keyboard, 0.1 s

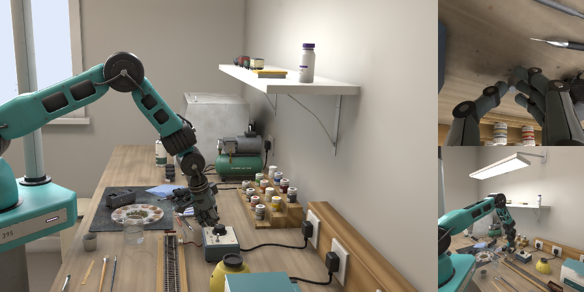R -10 537 1172, 27 94 21, -61 0 79, 9, tips 0 -11 121, 19 10 123, 0 13 123, -19 10 123. Camera 565, 1 24 97, 100 -3 0

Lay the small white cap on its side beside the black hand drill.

> a4 f1 s1 i2 l3 x9
